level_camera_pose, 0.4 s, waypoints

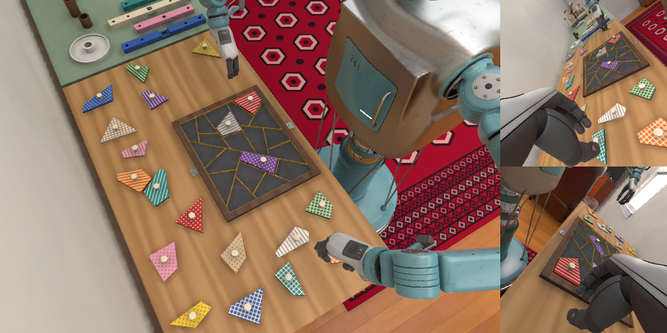R -72 907 850, 0 100 0, 28 0 -96, 26, tips 15 26 124, 21 67 125, 4 67 126. L 177 805 215, -1 100 0, 81 0 -59, 25, tips 15 -27 124, 21 -67 125, 4 -67 126. Base. Camera 986, -1 88 48, 100 1 0
R482727463500600500528500404026t500500500i500500500m500500500 L544701304499600500581500441025t500500500i500500500m500500500 B500500500

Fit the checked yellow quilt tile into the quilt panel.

R457724495500600500559500419026 Lt500501500i500499500
